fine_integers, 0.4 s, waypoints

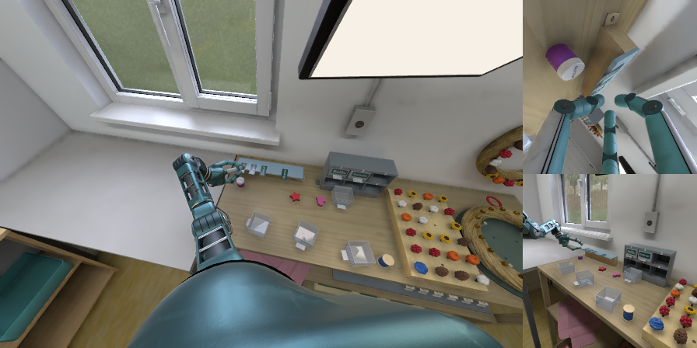R 626 -108 113, 28 -90 -34, 37 -22 90, 19, tips 0 -18 153, 15 9 153, -15 9 152. Base. Camera 101 -25 732, 59 -21 -78, -33 -94 0
62644,-10817,11262,18343,5676,101,1916,0,-1836,15275,1509,871,15275,-1547,893,15239,0,0,0

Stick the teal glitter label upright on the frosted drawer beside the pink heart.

63995,-11702,8828,18719,6175,-300,3826,0,-2702,15274,2314,1358,15279,-2359,1389,15239,-18,0,2
